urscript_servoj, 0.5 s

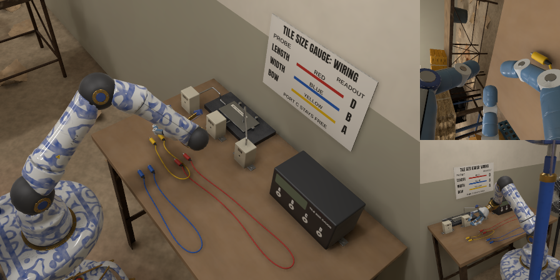R joints -7 42 -28 100 -103 -90 -125, 542 106 130, 7 89 -45, -33 -40 -86, 28, tips 0 -22 147, 19 11 146, -18 11 146. Torso joints 497. Base. Camera 25 -820 1166, 42 53 -73, 80 -61 1
servoj([-0.1171, 0.7254, -0.4936, 1.7470, -1.7938, -1.5732, -2.1826])
rq_move(206)
set_thumb([0.000, -0.022, 0.147])
set_index([0.019, 0.011, 0.146])
set_middle([-0.018, 0.011, 0.146])
set_torso([0.497])
set_base([0.000, 0.000, 0.0000])

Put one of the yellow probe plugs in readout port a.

servoj([-0.0768, 0.7802, -0.5024, 1.6654, -1.9100, -1.5481, -2.4728])
set_middle([-0.019, 0.011, 0.146])
